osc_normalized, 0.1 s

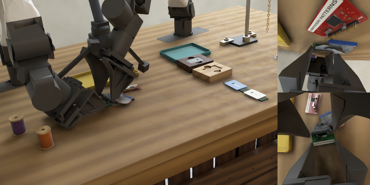R 345 -203 874, -8 57 -82, 99 13 -1, 54. L 339 -169 878, 11 -69 -72, 99 16 0, 56. Camera 1060 -512 1265, -77 46 -44, 55 83 -8

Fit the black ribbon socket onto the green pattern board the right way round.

[0.000, 0.000, 0.000, 0.000, 0.000, 0.000, -0.34, 0.001, -0.001, 0.005, 0.000, 0.000, 0.000, -0.50]
